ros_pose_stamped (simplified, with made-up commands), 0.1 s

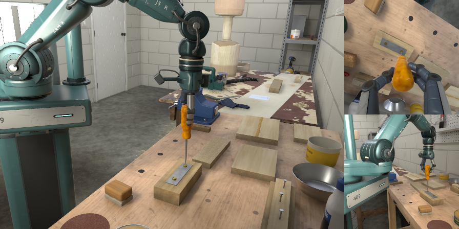R 293 415 181, 0 0 -100, -96 28 0, 19, tips 0 -17 121, 10 18 123, -10 15 123. Camera 890 146 417, -88 33 -33, 34 94 3
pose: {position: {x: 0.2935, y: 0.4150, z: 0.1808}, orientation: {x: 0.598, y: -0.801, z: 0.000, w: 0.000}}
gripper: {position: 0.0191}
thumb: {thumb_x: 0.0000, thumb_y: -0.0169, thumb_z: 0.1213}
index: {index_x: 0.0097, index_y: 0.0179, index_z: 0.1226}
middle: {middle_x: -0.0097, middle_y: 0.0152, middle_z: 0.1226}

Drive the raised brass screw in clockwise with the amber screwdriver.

pose: {position: {x: 0.2935, y: 0.4151, z: 0.1804}, orientation: {x: 0.598, y: -0.801, z: -0.001, w: 0.000}}
gripper: {position: 0.0041}
thumb: {thumb_x: 0.0000, thumb_y: 0.0068, thumb_z: 0.1095}
index: {index_x: 0.0097, index_y: -0.0044, index_z: 0.1134}
middle: {middle_x: -0.0097, middle_y: -0.0017, middle_z: 0.1155}
